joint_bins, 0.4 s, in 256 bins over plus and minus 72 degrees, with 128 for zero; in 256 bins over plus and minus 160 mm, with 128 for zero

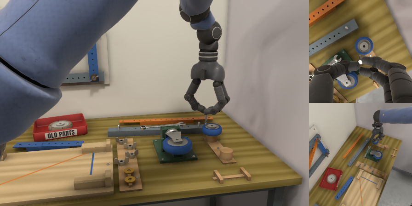R joints 2 136 -34 102 -50 38 -122, 461 -833 124, 0 0 -100, -72 -70 0, 0, tips 0 -13 158, 15 12 161, -15 7 159. Torso joints 466. Base. Camera -316 -415 434, 91 -28 -30, -30 -96 -2

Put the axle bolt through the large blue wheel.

138 130 127 144 127 122 92 0 128 128 128 128 128 128 128 128 128 129 128 128 128
